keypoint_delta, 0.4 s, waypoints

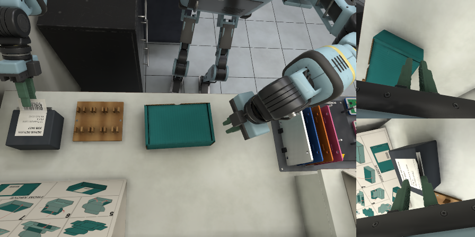R -371 618 251, 2 70 -71, -3 71 70, 22. L 211 592 182, -21 98 -1, 32 5 -94, 14. Base. Camera 724, 10 94 32, 99 -10 0

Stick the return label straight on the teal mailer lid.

R500500500499515516501484485 L500500500 B500499500
